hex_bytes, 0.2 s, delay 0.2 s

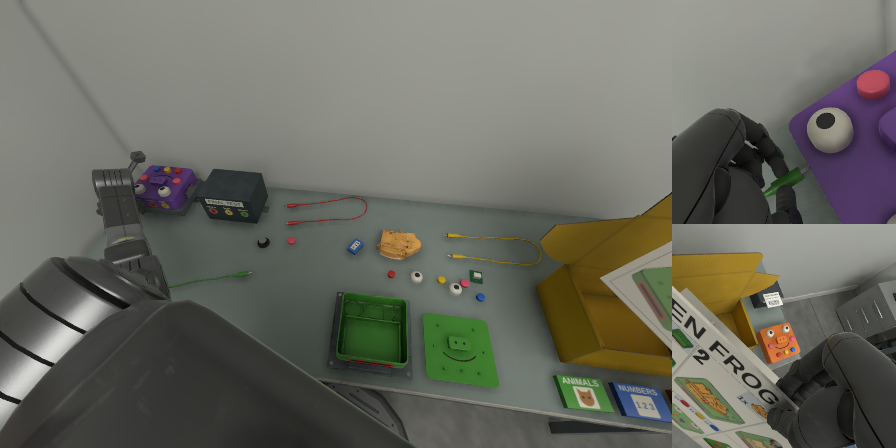R 515 92 6, -20 97 -11, 85 23 48, 0, tips 15 41 124, 21 53 125, 3 52 124, -13 50 122, -27 51 108. L -601 629 536, 4 98 19, 98 0 -22, 1, tips 17 -34 106, 19 -56 108, 7 -45 63, -10 -43 56, -22 -41 51. Base. Head 30 52. Camera 664, 0 79 62, 100 0 0

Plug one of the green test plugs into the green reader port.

800800800800800800FFF80080080080080080080080080080080080080080080083C7F380C800800800FFF81975977381F891770800800800800800800800800800800800800800800
